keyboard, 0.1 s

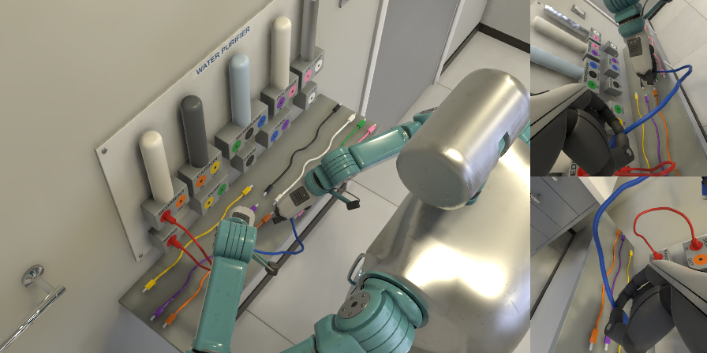R 58 1251 782, -13 95 29, -87 3 -49, 0, tips 18 38 105, 19 55 108, 7 45 63. L -63 1100 624, -25 97 6, -22 0 -98, 0, tips 18 -36 107, 19 -51 108, 7 -45 62. Base. Camera 2273, 0 81 58, 100 0 0

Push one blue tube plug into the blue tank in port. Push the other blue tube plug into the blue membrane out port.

B 0 -1 0.0
